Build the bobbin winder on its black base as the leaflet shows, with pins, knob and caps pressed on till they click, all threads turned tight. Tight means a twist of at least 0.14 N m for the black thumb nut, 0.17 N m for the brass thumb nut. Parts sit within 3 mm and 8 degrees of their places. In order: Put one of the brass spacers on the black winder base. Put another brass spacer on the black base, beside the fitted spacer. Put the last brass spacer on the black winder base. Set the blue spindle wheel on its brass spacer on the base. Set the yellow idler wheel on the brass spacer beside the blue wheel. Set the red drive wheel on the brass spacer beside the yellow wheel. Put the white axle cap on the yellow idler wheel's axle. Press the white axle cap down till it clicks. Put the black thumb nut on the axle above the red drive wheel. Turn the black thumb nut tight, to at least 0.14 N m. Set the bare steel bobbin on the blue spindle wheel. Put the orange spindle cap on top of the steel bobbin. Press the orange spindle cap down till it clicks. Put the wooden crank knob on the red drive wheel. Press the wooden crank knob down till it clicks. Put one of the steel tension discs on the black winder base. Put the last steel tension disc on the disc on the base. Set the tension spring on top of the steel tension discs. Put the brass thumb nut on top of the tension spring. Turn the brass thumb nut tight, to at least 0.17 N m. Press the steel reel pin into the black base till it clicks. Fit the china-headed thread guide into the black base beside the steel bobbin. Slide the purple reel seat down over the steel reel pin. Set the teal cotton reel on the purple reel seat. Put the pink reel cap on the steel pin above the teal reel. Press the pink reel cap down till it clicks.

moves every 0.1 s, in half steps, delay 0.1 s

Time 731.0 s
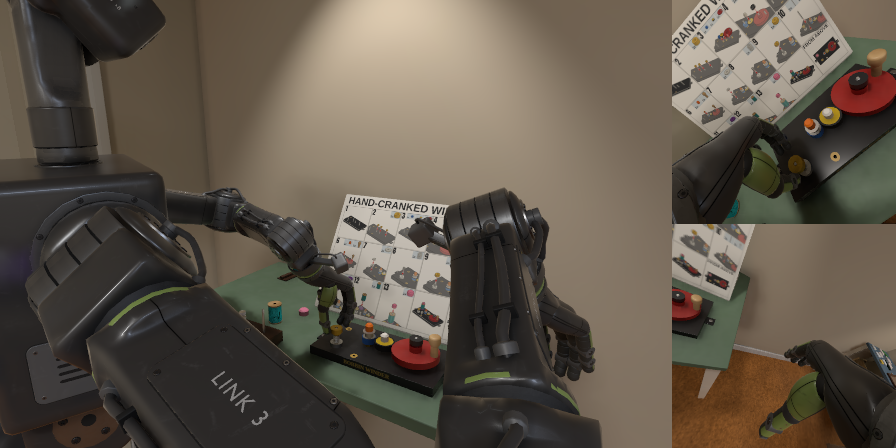C514 R553574359500600500584500554096t515488623i521606624m504606625r487607622l472604602e510546276 L498601449500600500434500425032t516479625i524432625m506432625r491459565l478461559e434552490

L475500460t499497500l501500501e522504486
L517500458t501500500
L538498455r500501501
L539498447i501505500
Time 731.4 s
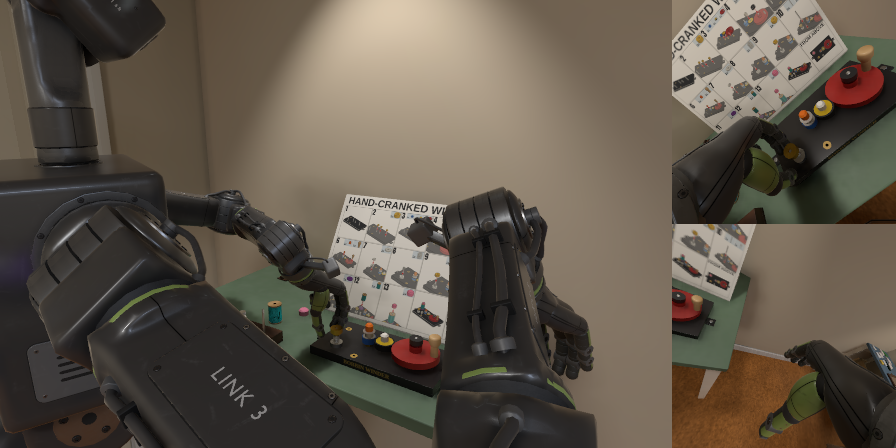C514 R553574359500600500584500554096t515488623i521606624m504606625r487607622l472604602e510546276 L497602442500600500434500424030t514474624i523427626m506431625r491459565l479461560e436553489

L537498475500502500500
L536500522m500508498
L513498547
L478498541i500499500m500501500
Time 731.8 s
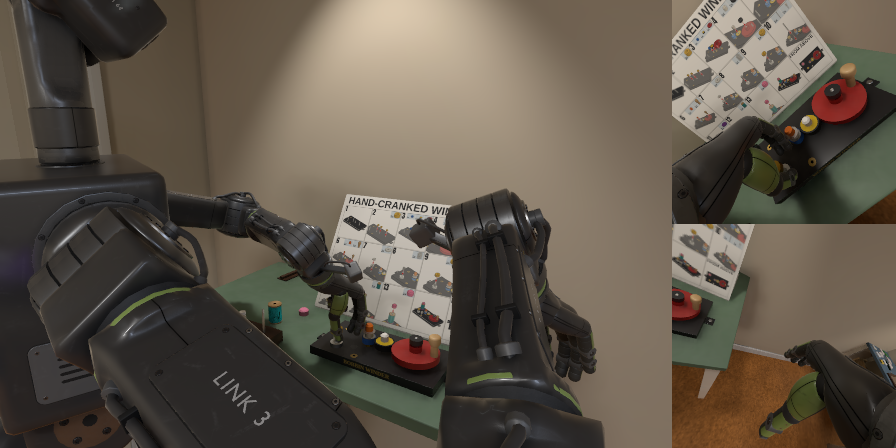C514 R553574359500600500584500554096t515488623i521606624m504606625r487607622l472604602e510546275 L505602441499600501434500425028t515474624i524432626m506432625r491460566l479461560e443554484

L463498536m500499500e460490530
L465500545
L460500525t493495500
L454498485t495492499
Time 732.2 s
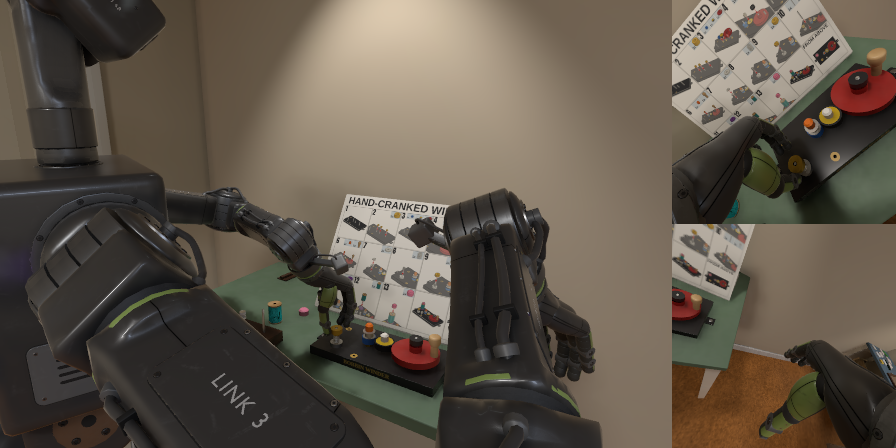C514 R553574359500600500584500554096t515488623i521606624m504606625r487607622l472604602e510546276 L498602449500600500434500425033t516479625i524431626m506431625r491460566l479461560e434552490

L477498459t499497500
L517498458t501500500
L538498455e553500466
L539500447i500505499
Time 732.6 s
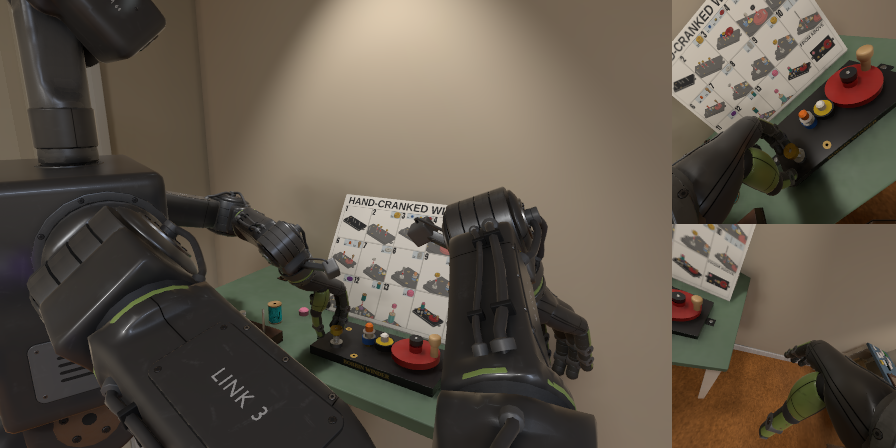C514 R553574359500600500584500554096t515488623i521606624m504606625r487607622l472604602e510546276 L496602442500600501434500424030t515474624i524427626m506431625r491460566l479461560e436554488

L537498475i499506499
L534500523i500502500m501508499
L513498547i499500500m500504499
L479498543i500499500m500501500
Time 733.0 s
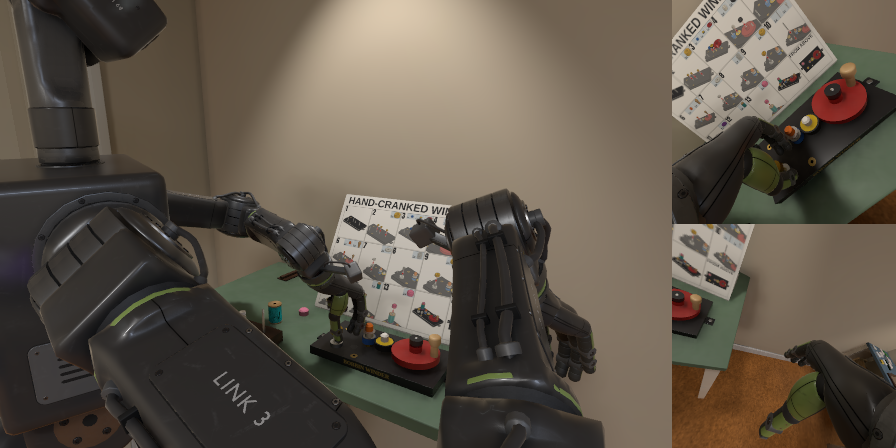C514 R553574359500600500584500554096t515488623i521606624m504606625r487607622l472604602e510546275 L504602441499600501434500425028t515475625i524433625m507432625r491460566l479461560e443554484

L463498536
L465500542m500499500
L462500523t493495499e468494521
L454498485t495492498e491500505
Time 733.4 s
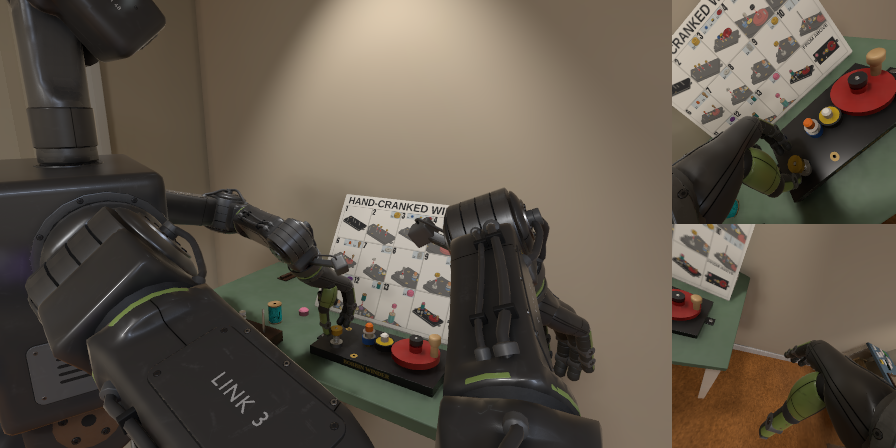C514 R553574359500600500584500554096t515488623i521606624m504606625r487607622l472604602e510546276 L498602449500600500434500425032t516479625i524432625m506432625r491460566l479461560e434553490

L475498460t499497499e521506487
L515500460
L538498455t501501500
L539498444
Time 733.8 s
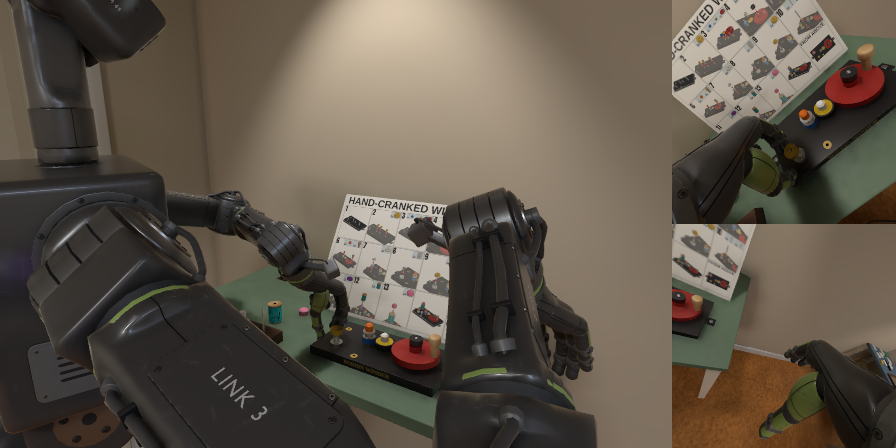C514 R553574359500600500584500554096t515488623i521606624m504606625r487607622l472604602e510546276 L496602442500600501435501424030t514474624i523427626m506432625r491460566l479461560e436554488

L537500475i500505499
L535500525i500501500m500508499
L513498547m500504499e476484524
L479498540m500501500
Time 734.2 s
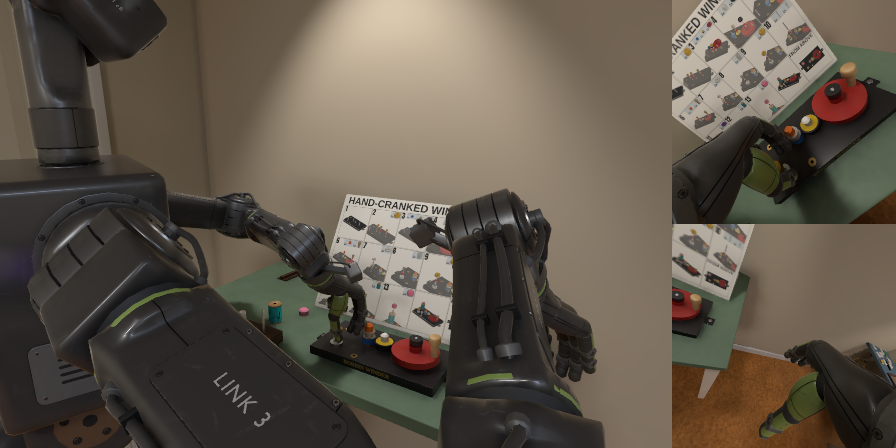C514 R553574359500600500584500554096t515488623i521606624m504606625r487607622l472604602e510546275 L505602441500600501434500425028t515475624i524432625m506432625r491460566l479461560e443554484

L464498535m500499500
L465498545t496499500
L460498525t494495500
L454498485t496492500
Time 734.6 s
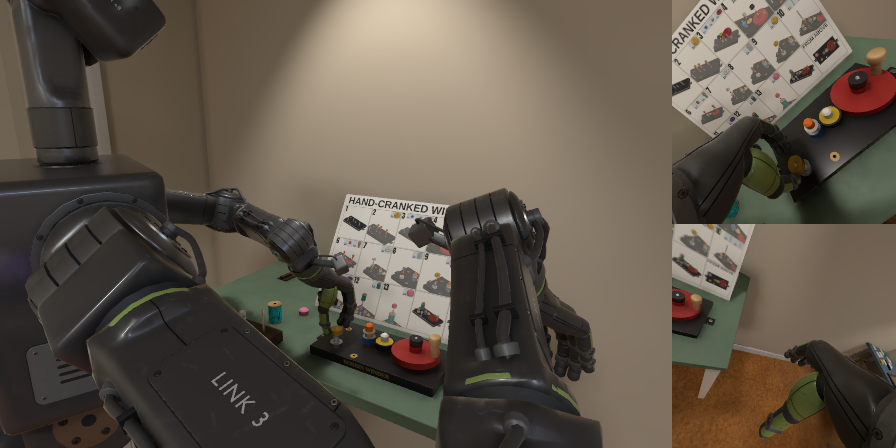C514 R553574359500600500584500554096t515488623i521606624m504606625r487607622l472604602e510546276 L498602449500600500434500425032t516479625i524432625m506431625r491460566l479461560e434553490

L475500460t499497500
L517500458t501500500e541506474
L538498455e553500466
L540498446e558502459
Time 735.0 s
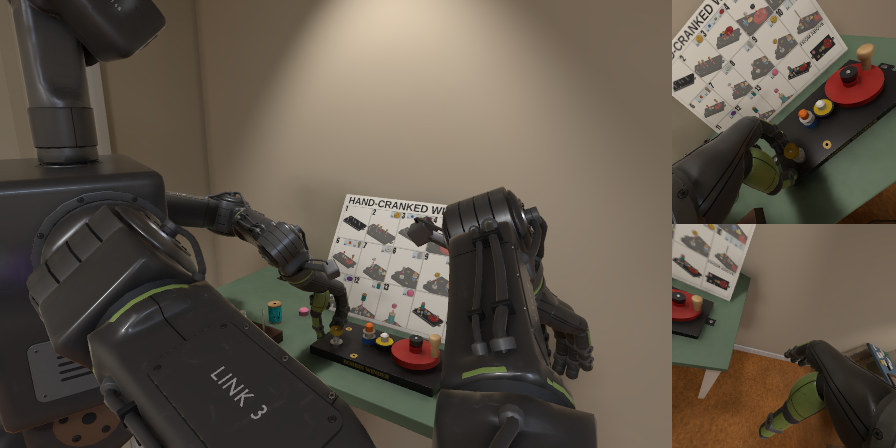C514 R553574360500600500584500554096t515488623i521606624m504606625r487607622l472604602e510546276 L496602442500600501434500424030t514474625i523427626m506431625r491460566l479461560e436554488

L537500475i500505499
L534500523i500501500m500508498
L511496549
L479498540m500501500
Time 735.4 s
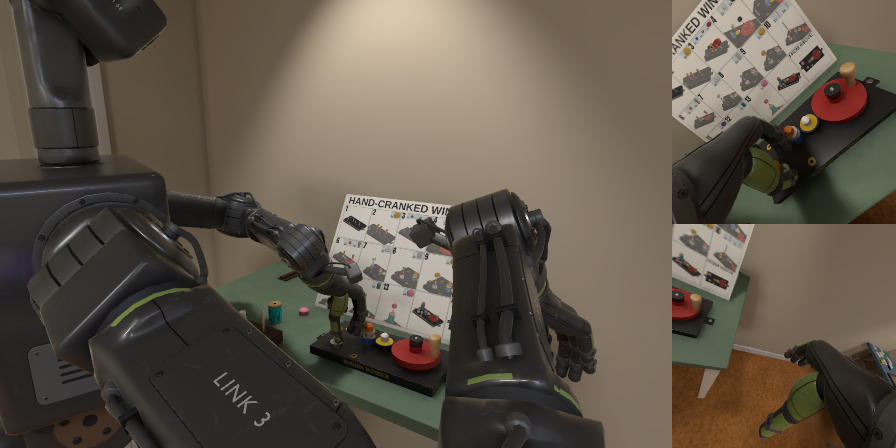C514 R553574359500600500584500554096t515488623i521606624m504606625r487607622l472604602e510546275 L505602441500600501434500425028t515475625i524432625m506432625r491460566l479461560e443554484

L472498520
L482500510
Lt494497499
Lt494496499
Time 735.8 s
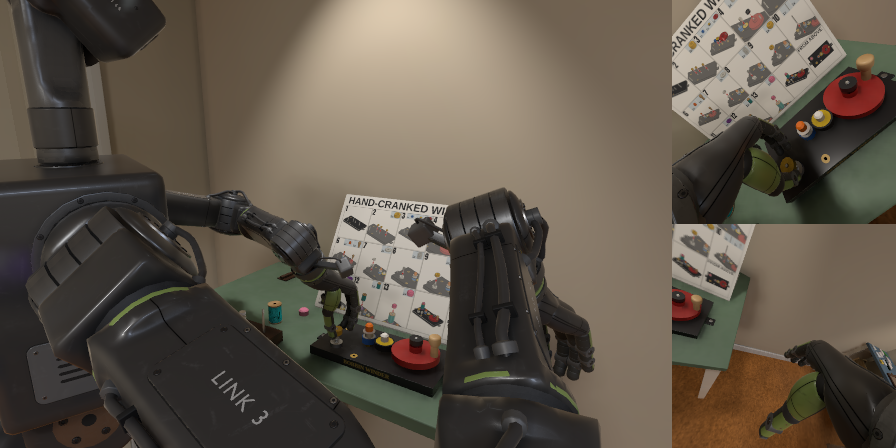C514 R553574359500600500584500554096t515488623i521606624m504606625r487607622l472604602e510546276 L501602445500600500434500425031t519478625i524432626m506432625r491460566l479461560e438553488

Lt494495499
L497498505t494494499
L489498521
L479498537t495493499
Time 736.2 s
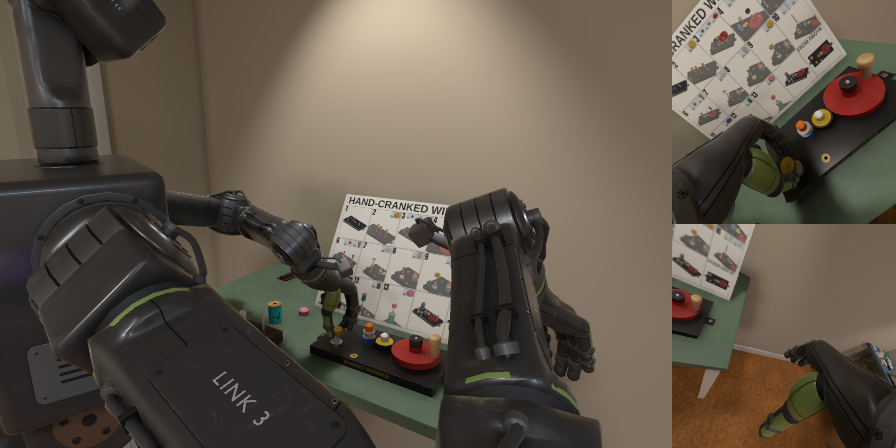C514 R553574359500600500584500554096t515488623i521606624m504606625r487607622l472604602e510546276 L500602445500600500434500425032t515479625i524432626m506432625r491460566l479461560e437553488

L465498518t496491498e474496515
L454500479t500494499e494502502
L478500458t503501500
L519498459t504503501
